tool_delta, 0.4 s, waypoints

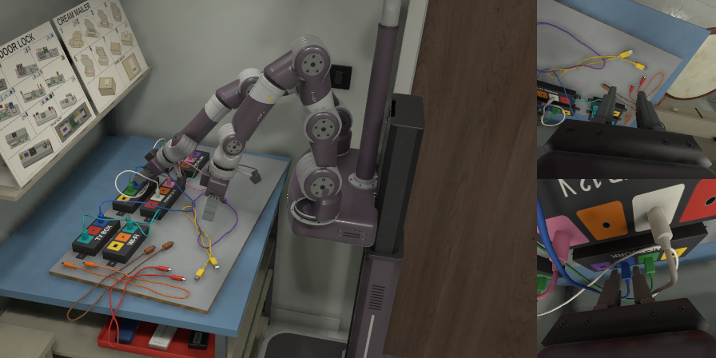R -358 994 1654, -67 71 23, -31 1 -95, 24. L -104 871 1293, -24 97 2, -9 0 -100, 36. Base. Camera 1074, 3 51 86, 100 -6 0

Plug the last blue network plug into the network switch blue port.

R500500473500499500503 L500500500500499500500 B500500500
